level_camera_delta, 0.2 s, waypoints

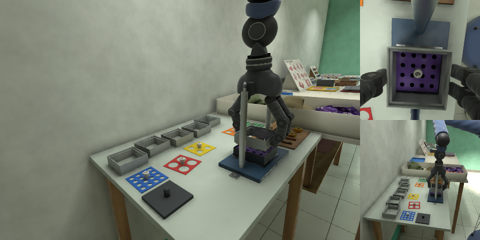R 209 199 483, 7 100 6, 68 0 -73, 85, tips 0 -57 176, 15 51 178, -15 51 178. Camera 286, -2 29 96, 100 6 0

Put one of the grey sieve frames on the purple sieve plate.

R500514501499500500485t500510500i500492499m500491500
